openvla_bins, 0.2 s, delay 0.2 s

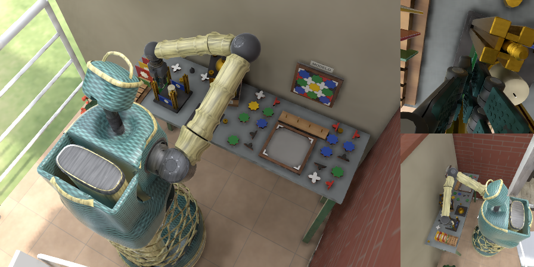R -194 -257 1989, 8 50 86, 85 42 -32, 3. Base. Camera 1678, -6 -49 -87

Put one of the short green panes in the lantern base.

128 130 131 128 128 128 0 128 128 128
